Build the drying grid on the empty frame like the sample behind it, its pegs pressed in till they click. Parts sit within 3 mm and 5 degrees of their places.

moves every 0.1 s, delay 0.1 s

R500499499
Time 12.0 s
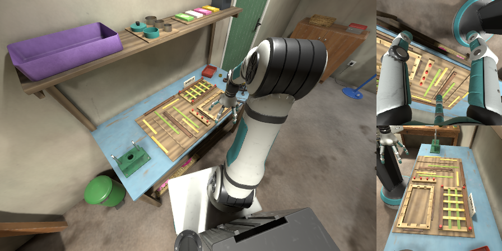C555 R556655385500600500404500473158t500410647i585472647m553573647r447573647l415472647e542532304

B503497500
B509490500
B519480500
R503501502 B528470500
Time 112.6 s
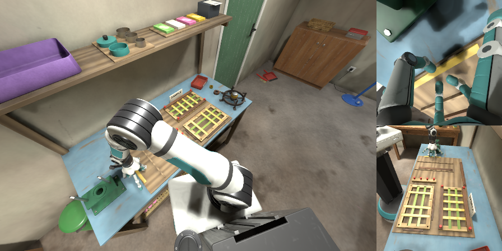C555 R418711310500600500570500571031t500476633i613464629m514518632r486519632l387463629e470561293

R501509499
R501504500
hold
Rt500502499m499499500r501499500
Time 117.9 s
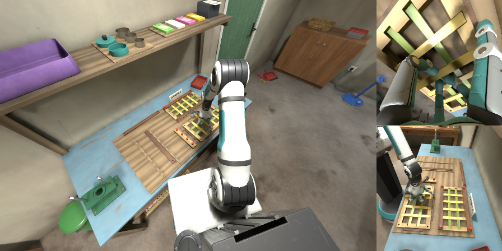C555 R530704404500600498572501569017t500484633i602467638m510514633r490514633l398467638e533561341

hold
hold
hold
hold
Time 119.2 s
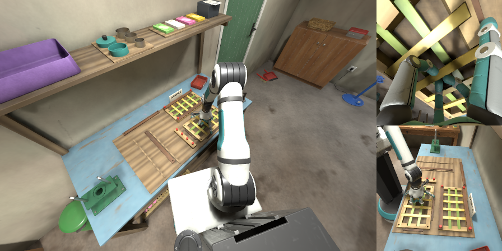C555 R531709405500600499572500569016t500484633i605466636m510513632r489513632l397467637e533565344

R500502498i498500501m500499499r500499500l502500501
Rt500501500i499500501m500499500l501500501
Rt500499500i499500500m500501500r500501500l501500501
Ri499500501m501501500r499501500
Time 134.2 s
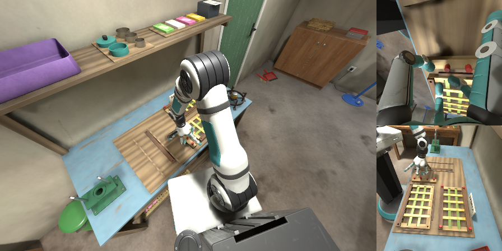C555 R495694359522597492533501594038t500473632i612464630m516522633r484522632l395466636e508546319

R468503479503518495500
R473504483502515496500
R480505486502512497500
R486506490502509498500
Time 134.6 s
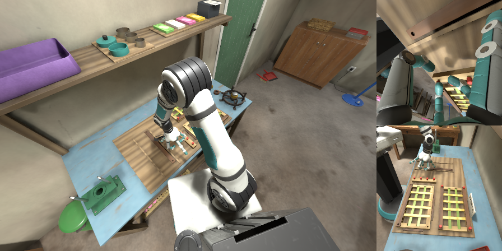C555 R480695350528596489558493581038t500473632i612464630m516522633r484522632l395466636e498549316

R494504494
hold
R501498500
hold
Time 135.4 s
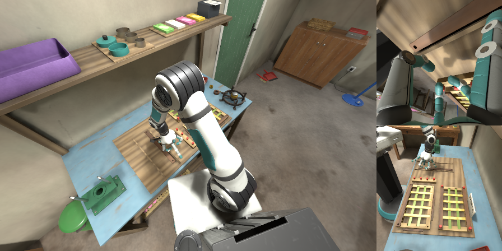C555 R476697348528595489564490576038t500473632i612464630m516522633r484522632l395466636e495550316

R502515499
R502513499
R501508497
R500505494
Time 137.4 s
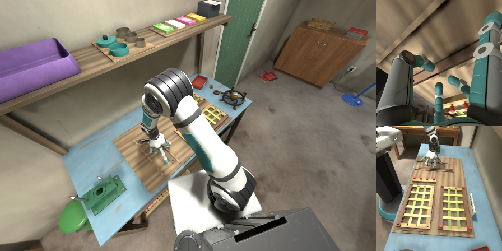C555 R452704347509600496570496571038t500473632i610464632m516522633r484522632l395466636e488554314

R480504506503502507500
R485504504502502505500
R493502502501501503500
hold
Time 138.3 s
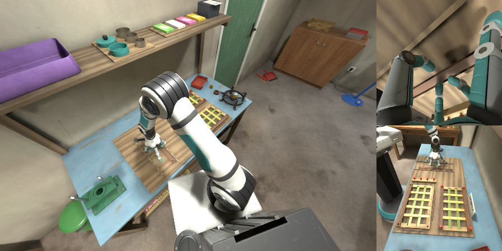C555 R443706350500600500573500569038t500473632i611464631m516522633r484522632l395466636e486557314

R509511512500499500500
R507511509
R503509505
R502506501
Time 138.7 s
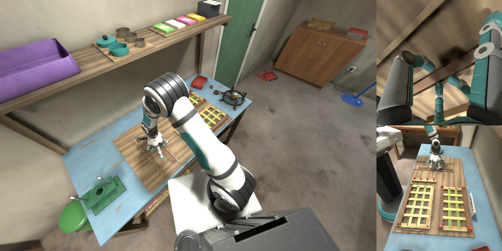C555 R446710354500600500572500570038t500473632i611464631m516522633r484522632l395466636e485560318

R501503500
R501501499
R500502498
R499502497
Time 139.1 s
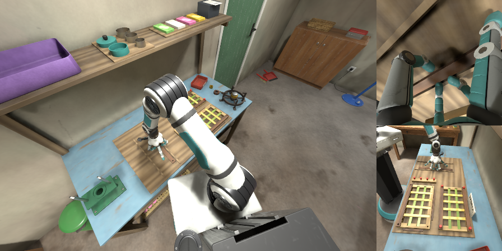C555 R446712355500600500572500570038t500473632i611464631m516522632r484522632l395466636e485562319

R499503496r500500501
R498503495m501500502r500500502
R496504494
R495504492m502500502
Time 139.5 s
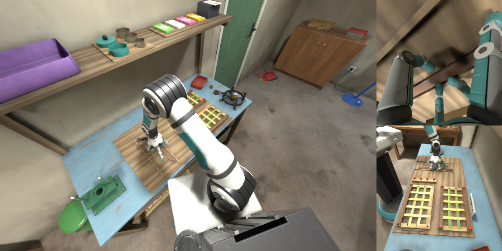C555 R445712354500600500572500570038t500473632i611464631m515522631r485522631l395466636e484562319

R494504491
R493505490m503500503r499500503
R493505489r498500503
R494506489
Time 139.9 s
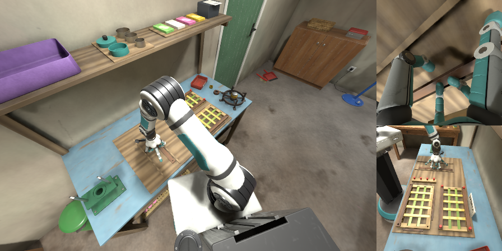C555 R442712352500600501572499570037t500473632i611464631m515522631r485522631l395466636e482562317

R497506492m503500503
Rr497500504
R501506497r496501504
Rm503502504
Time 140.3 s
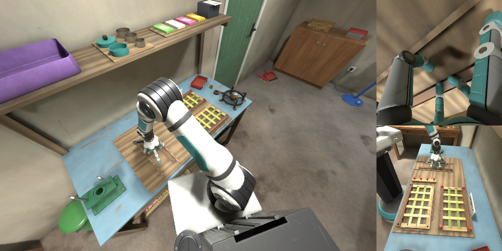C555 R440712350500600501572499570036t500473632i611464631m516521632r486521631l395466636e481562316

hold
R502505498r496503504
R502501498m503503504
R502495498r495504505
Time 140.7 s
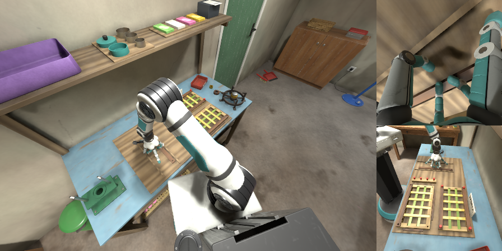C555 R440712350501600501572499570036t500473632i611464631m515521632r485520632l395466636e481562316

R503489504498500500500
R503484512497500499500m501501500r498502501
R502483525495500496500m499499498r502499498
R501487536493500494500m498499498r503498497
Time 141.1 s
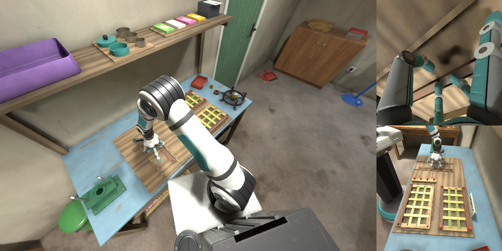C555 R441708352501600499572500570042t500473632i611464631m518523635r481524636l395466636e483561316

R502491541493500493500m498499498
R502494540493500493500
R502496535494500493500r501500499
R502499529495500494500
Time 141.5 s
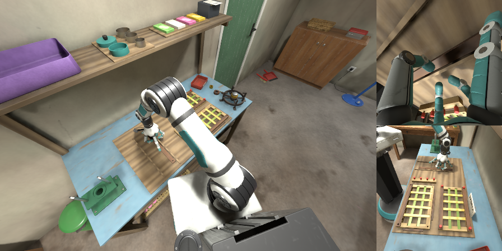C555 R441704368511599488572500570038t500473632i611464631m516522633r484522633l395466636e484568325

R502504519497500497500
R502509510498500499500
R502507501
R503503494
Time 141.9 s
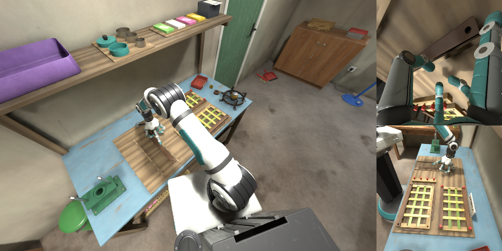C555 R442706377516597482572500570038t500473632i611464631m516522633r484522633l395466636e483578330

R504499490501500500500
R505499488
R505499487i504499496
R506499486i502500498
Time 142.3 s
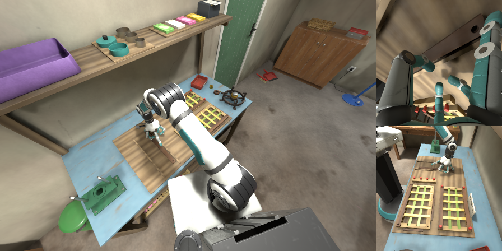C555 R443707374517597483572500570038t500473632i611464631m516522633r484522633l395466636e483576329

R506499484
R507499483
R507499484i498500501
R507499485
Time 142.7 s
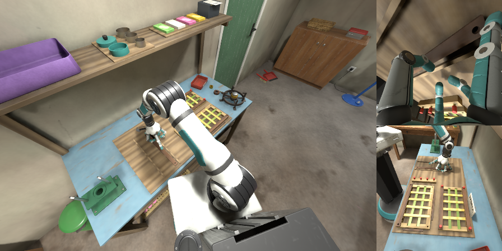C555 R445707367517597483572500570038t500473632i611465631m516522633r484522633l395466636e483572327

R504496491
R501491496i504498496
R502490494501499501500
R506491486503499504500i505498496
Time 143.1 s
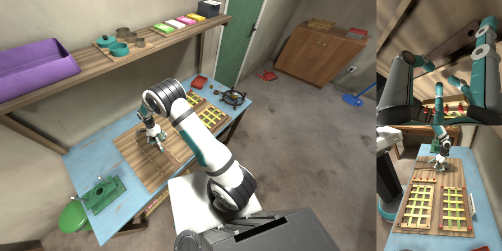C555 R446705364517597483572500570038t500473632i607465635m516522633r484522633l395466636e484569325

R510495477506498506500i504499496
R513500471508498508500i504499496
R513503471508498508500
R512504474506498507500
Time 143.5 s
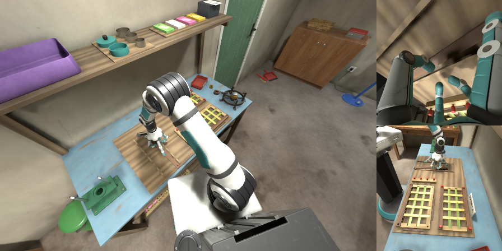C555 R449704355509599491570500571038t500473632i611464630m516522633r484522633l395466636e487559319

R509505479505499505500
R507505484504499504500
R505503490
R503500496501500501500
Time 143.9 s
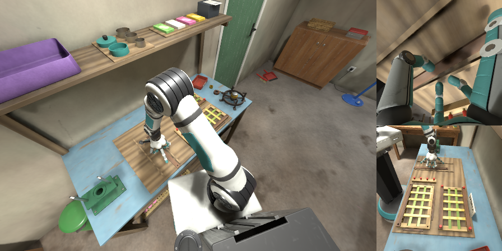C555 R453706347501600499568500573038t500473632i613463629m516522633r484522633l395466636e489554314

hold
hold
R502505499
R503510499
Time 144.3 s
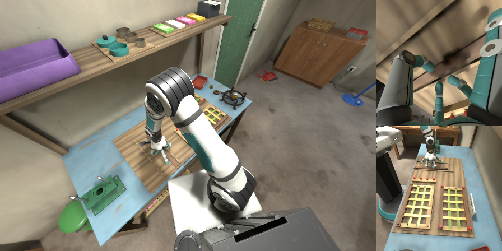C555 R453707346500600500568500573038t500473632i613463629m516522633r484522633l395466636e489554314

R503510500500501500500
R503508500
R502506499
R501504499500500501500
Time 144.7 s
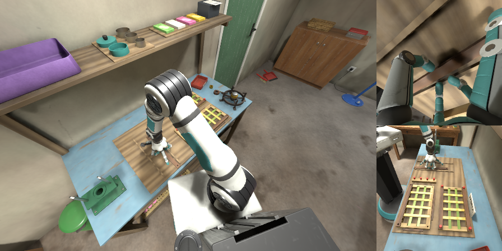C555 R454711346500600500569500572038t500473632i613463629m516522633r484522633l395466636e487557316

R499502499
R499502498
R498502497
R498502496
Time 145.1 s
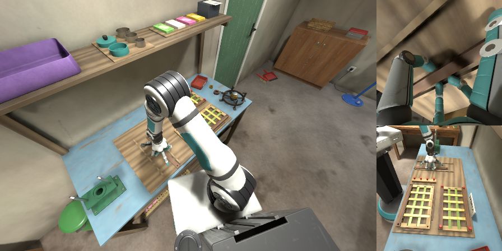C555 R453712346500600500569500572038t500473632i613463629m516522633r485522632l395466636e486558316

R497502494
R495502493500501500500r499500501
R494502492
R494502491
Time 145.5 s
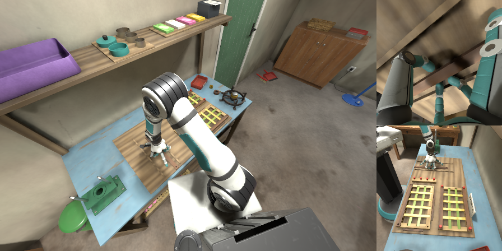C555 R451713344500600500569500572038t500473632i613463629m516522633r485523632l395466636e485558315

R495502492l495498496
R496501494500501501500r500499500l495497495
R498501496l495497495
Rl495498495
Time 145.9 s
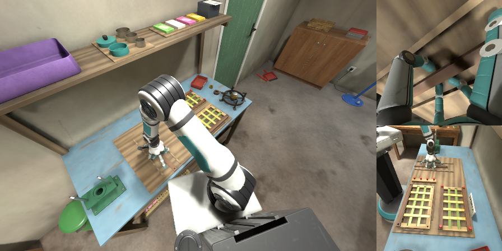C555 R449714341500600500570500571039t500473632i613463629m516522633r484523633l392465634e483559314

Rr500499500l495498495
Rt500502500m499499500r501498500l495498495
Rt500505500m497496500r503495500l496499496
Rl497499497
Rt500504500m497496500
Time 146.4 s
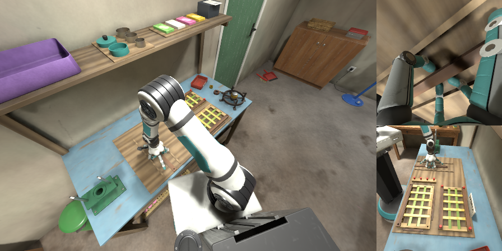C555 R449714341500600500570500571036t500475632i613463629m515521633r485522633l390464631e483559314

Rt500504500m497496500r503496500
Rt500504500m497496500r503496500
Rt500500499i500500501m500499499r500499499
Rt500502497i497501503m499497497r501497497l499500499
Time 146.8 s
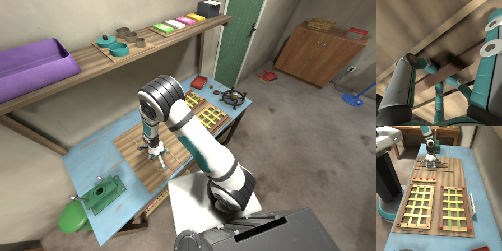C555 R448714341500600500570500571027t500479633i613463629m512518633r487518633l390464631e483559314

Rt500505496i494502505m497495496r503495496l502501502
Rt500506496i492503507l506502505
R501499500i493502505l507502506
R501496500i494502505m497495497l508502506
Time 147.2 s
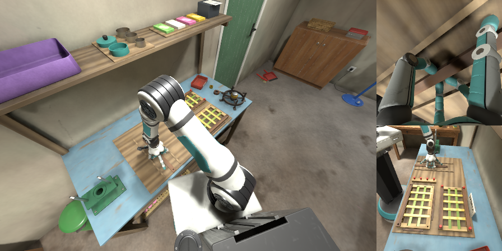C555 R448714341499600500570500571026t500479632i607466635m512517632r488518632l391465633e483559314

R502492499
R502488499i496501503m498494497l506502505
R501485500l506502504
R501484500
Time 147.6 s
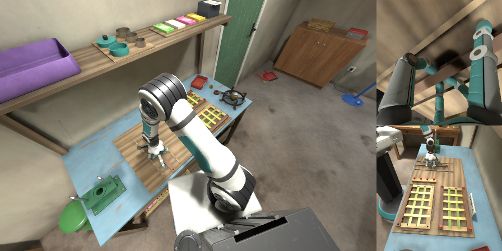C555 R449711341499600500570500571026t500479632i601467639m511517632r488518632l399467639e484557313

R501486500
R501491499m498494496l503501502
hold
hold
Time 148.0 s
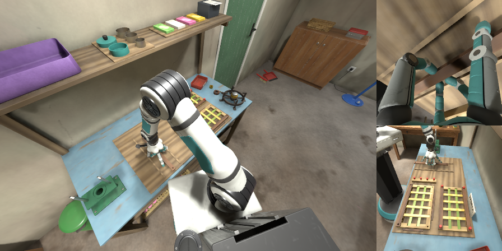C555 R448706341499600500570500571026t500479632i600467640m512517632r488518632l403468642e487554311

hold
R506493504500503500500
R511486510500506500500
R518482519500510500500r501495498
R525482527500515500500
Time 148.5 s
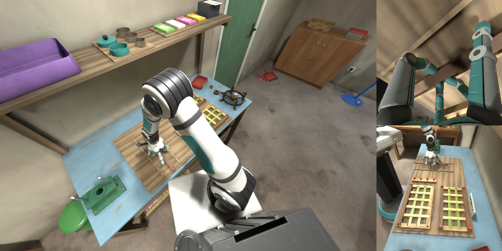C555 R450704343500600500573500568026t500479632i600467640m512517632r488518632l405469643e489552311

R531484535500519500500
R536485540500522500500
R538487542500523500500
R539489543500523499500m499493496
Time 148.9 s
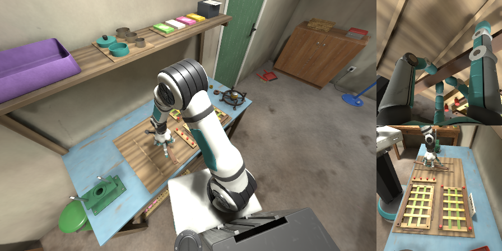C555 R462697357499600500588501547026t500479632i600467640m511517632r488517632l405469643e499548316

R539492542500523499500
R539494543501524499500
R539495543501524500500
R539496543501523500500
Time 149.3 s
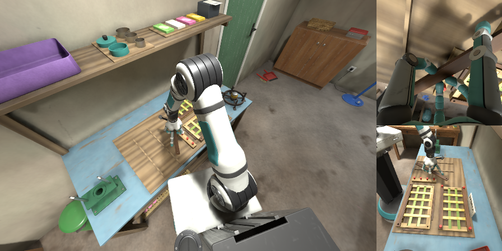C555 R478694375500600500599500514026t500479632i600467640m512517632r488517632l405469643e508549323

R539498543500524500500t500506497r500494497
R539499543500524499500
R540500543501523499500
R539502543501523500500
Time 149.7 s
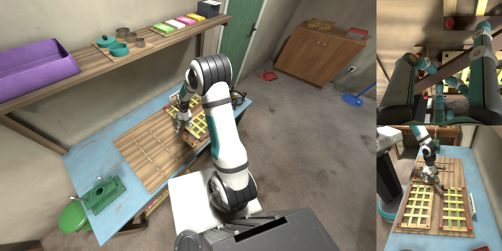C555 R494693394500600499598500478026t500479632i600467640m512517632r488517632l405469643e516553331

R538504542501523500500
R537506541500523500500
R534508536500520500500
R529510531501517499500
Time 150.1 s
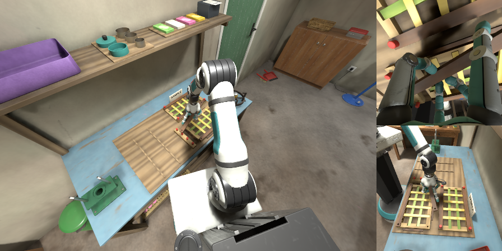C555 R510695412500600499585500447026t500479632i600467640m512517632r488517632l405469643e524561340

R523512525501514499500m500493496
R517514519501511500500
R511515511501507500500
R505513505
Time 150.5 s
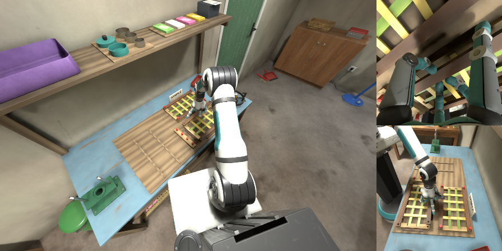C555 R520701423500600500571500430026t500479632i600467640m512517632r488517632l405469643e529571347

R502508501
hold
hold
hold
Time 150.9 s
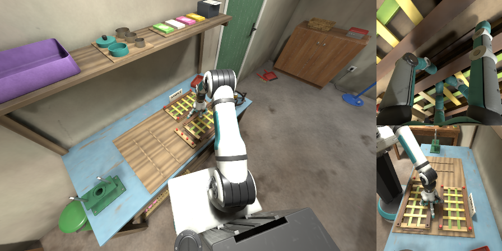C555 R521705425500600500569500428026t500479632i600467640m512517632r488517632l405469643e529574349

R500502498
R500506498499500501500m501492496r499494497
R500508498
R500506499
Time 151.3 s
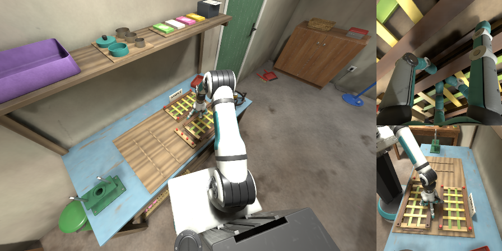C555 R521707425499600499569500428026t500479632i600467640m512517632r488517632l405469643e529575349

R500504499
R501502499t500505497m500495497r500496498
R501501499t500502499m500498499r500499499
Rt500499500m500501500r500501500
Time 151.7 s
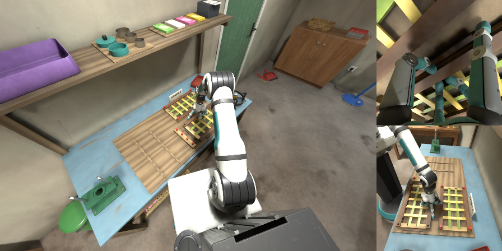C555 R521709425499600499569500428026t500478632i600467640m513516632r488517632l405469643e529577350

hold
Rt500499500m501501500r499501500
Rt500499500m501501500
Rt500497500m502503500r497503500
Rt500496500m503503500
Ri504499497m502503500r498503500l495498497
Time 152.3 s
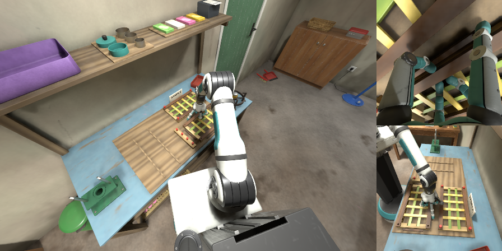C555 R521709425499600499569500428031t500476633i600467640m513518632r487519632l405469643e529577350

Ri506498495l490497493
Ri508497493r499501500l488496491
Ri506498495
Ri506498495
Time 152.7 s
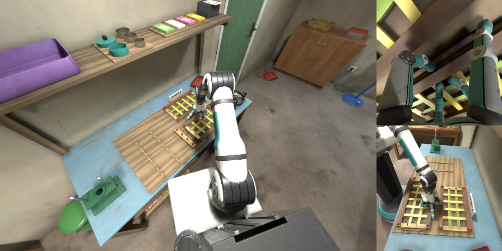C555 R521709425499600499569500428037t500473633i603466638m515521632r485522632l397466638e529577350

Ri504499497l496499497
Ri504499497l496499496
R500498499t500502500i507498493m499499501r500499501l495499496
R499490498t500506500m497496501r502496501
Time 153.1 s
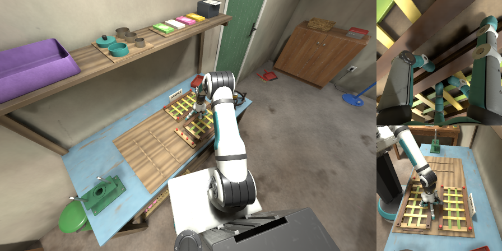C555 R521709425499600499569500428038t500472633i607465635m515521632r485522632l391464633e529577350

R496481495m497496500
R485479484t500501499m499499499r501499499
R472483473t500502498i503499497m498497498r502497498l502500501
R462487465t500501500i504499496m499499500r501499500l500500499
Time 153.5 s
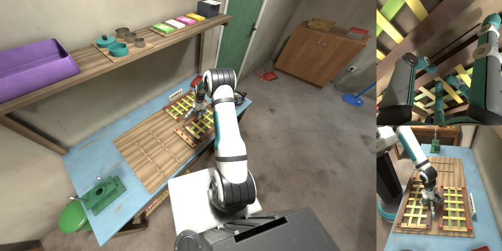C555 R518703422499600499569500428029t500478633i609465633m513518633r486519633l387464629e527571347

R459490462t500501500m499499500r501499500l500499500
R459492461500500500500t500503498i502500498m498497498r502497498l502501502
R459494461t500501500i504499496m500500501r501499500l499500500
R460496462t500500501i506498494m501501501r500500501
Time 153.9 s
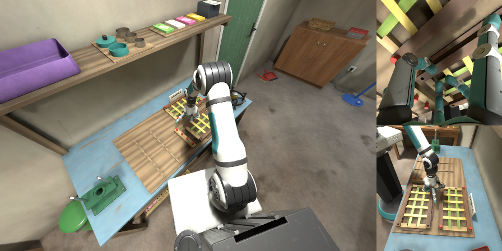C555 R502699407500600500569500428025t500479631i608465633m512516632r487517632l388463630e519561339

R462497464
R468498469
R473500474i504498496
R480502480500499500500
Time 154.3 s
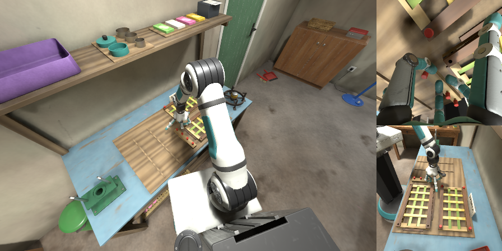C555 R486698392500600500570500428026t500479632i610465632m512517633r488517633l387463629e511556332

R485502485i504499496
R493501491i503499497
hold
hold
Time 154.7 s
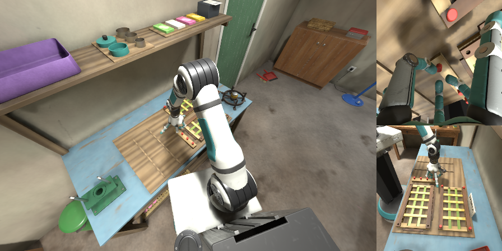C555 R479699386500600500570500429026t500479632i611464631m513517633r488517633l387463629e507555330

hold
R501507500
R501514500
R501516500
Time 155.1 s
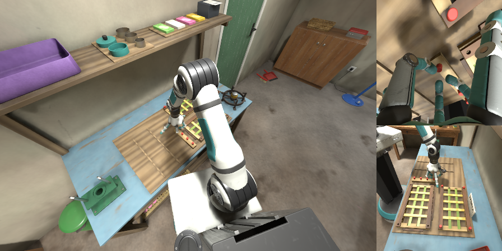C555 R479700386500600500570500429026t500479632i612464630m513517633r488517633l387463629e507556330

R501512500
R501507499
R501501499
hold
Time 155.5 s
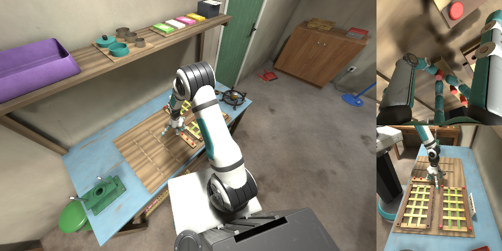C555 R479706386500600500570500429026t500479632i612464630m513517633r488517633l387463629e506560333

Rt500501500i501500499m499498500r501499500
Rt500505500m497496500r503496500
Rm497496500
Rt500505501m497496500r503496500
Rt500505500m497496499r503496499
